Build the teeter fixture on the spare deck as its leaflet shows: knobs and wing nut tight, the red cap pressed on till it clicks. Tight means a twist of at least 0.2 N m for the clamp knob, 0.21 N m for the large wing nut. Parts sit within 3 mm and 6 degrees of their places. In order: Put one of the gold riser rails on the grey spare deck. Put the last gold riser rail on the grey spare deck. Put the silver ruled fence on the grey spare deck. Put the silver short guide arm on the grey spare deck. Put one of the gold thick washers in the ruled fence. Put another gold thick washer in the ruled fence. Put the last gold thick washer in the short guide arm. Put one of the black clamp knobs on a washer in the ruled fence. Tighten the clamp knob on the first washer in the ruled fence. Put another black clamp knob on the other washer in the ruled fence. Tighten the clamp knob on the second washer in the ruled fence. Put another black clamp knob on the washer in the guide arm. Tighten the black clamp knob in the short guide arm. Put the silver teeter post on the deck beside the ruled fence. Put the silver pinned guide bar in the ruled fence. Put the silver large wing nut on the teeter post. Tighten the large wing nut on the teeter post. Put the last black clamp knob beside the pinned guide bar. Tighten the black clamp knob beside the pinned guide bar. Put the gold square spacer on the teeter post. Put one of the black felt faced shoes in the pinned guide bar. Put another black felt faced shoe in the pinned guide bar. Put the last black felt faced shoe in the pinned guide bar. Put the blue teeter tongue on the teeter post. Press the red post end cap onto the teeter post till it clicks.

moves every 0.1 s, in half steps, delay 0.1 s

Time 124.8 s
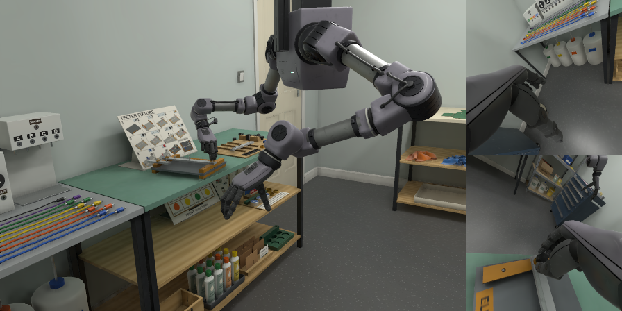C515 R470616679501600500539500408017t515530624i522562626m505563625r488543556l472540551e535559707 L506603487500600500599500517096t515512623i526395624m505394625r484394622l460398603e605529469

R501500498499566502500t502509498i500494498m500497499
R500500500499588502500t501509498
R500502500499602502500
R500502500499604502500t501510497m500496498
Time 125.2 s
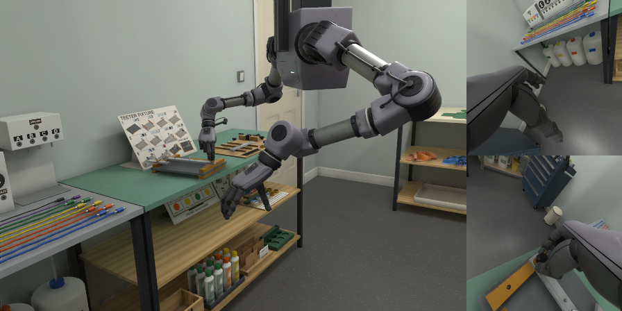C515 R470616679500600501487501401018t515530624i522563626m505563625r488543556l472540551e544548718 L506603487500600500599500517096t515512623i526395624m505394625r484394622l460398603e605529469

R501502498499598502500
R499502497499592502500
R500500496499594502500t501511497i499492498
R500500496499596502500t502514496i499491498m500494498
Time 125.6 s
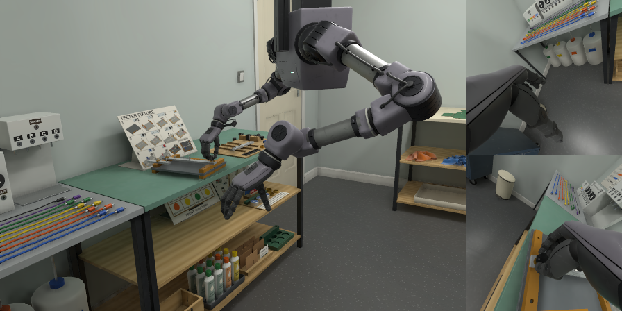C515 R470616679501600501425501434018t515529624i522562625m505563624r488543556l472540551e556539724 L506603487500600500599500517096t515512623i526395624m505394625r484394622l460398603e605529469

R497502497501602503500t502515496
R496502498501610503500t503515496i499493498
R496500498502612501500t503513497m500495499
R496500498502612501500i500494498
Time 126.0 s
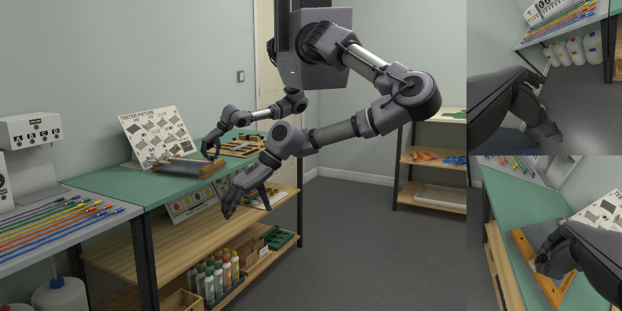C515 R470616679500600499400500505017t514529624i522561626m505563625r488543556l472540551e572560703 L506603487500600500599500517096t515512623i526395624m505394625r484394622l460398603e605529469

R496502498502612501500t503511497i500495498m500496498
R496502498503610499500t503510498m500497499
R496502498503612499500t503509498i500496499
R496500498501608498500t503510498m500497499
